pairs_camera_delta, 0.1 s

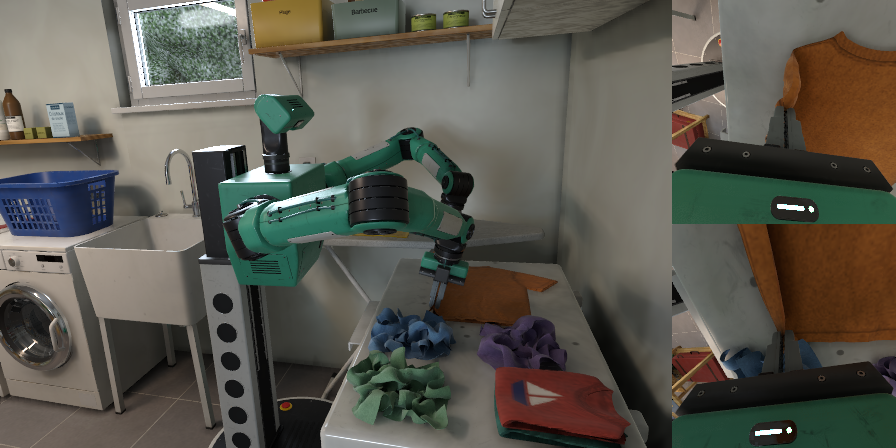R 252 199 1167, -16 93 33, 94 25 -25, 4. L 319 77 1402, -17 93 33, 94 25 -24, 2. Base. Camera 551, -6 -96 -26

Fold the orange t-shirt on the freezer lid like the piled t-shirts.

R: position x=+7 y=+0 z=-3 rotation rx=+1.0 ry=-0.8 rz=+3.1 grip=+1 | L: position x=+24 y=-2 z=-9 rotation rx=+0.9 ry=-0.8 rz=+3.0 grip=-2 | base forward=+0 left=+0 turn_left=+0.0
